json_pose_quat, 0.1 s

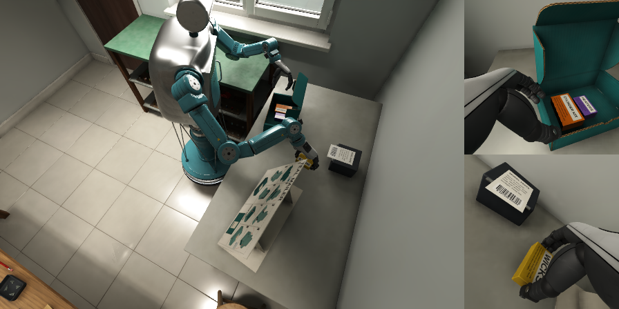R 596 -367 849, 0 0 -100, 80 -60 0, 70, tips 15 5 124, 21 89 125, 4 90 125. L 489 72 899, -15 -60 -79, -98 18 6, 57, tips 15 -11 125, 21 -83 125, 4 -83 125. Base. Camera 346 -908 1805, -9 51 -86, 100 7 -6
{"right": {"position": [0.596, -0.367, 0.849], "rotation": [0.000, -0.896, -0.445, -0.001], "gripper": 0.070, "thumb": [0.015, 0.005, 0.124], "index": [0.021, 0.089, 0.125], "middle": [0.004, 0.090, 0.125]}, "left": {"position": [0.489, 0.072, 0.899], "rotation": [0.266, 0.614, -0.719, 0.188], "gripper": 0.057, "thumb": [0.015, -0.011, 0.125], "index": [0.021, -0.083, 0.125], "middle": [0.004, -0.083, 0.125]}, "base": [0.000, 0.000, 0.000]}

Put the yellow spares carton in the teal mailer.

{"right": {"position": [0.594, -0.366, 0.850], "rotation": [0.000, -0.895, -0.447, 0.000], "gripper": 0.055, "thumb": [0.015, 0.015, 0.124], "index": [0.021, 0.083, 0.125], "middle": [0.004, 0.086, 0.125]}, "left": {"position": [0.488, 0.072, 0.899], "middle": [0.004, -0.082, 0.125]}}
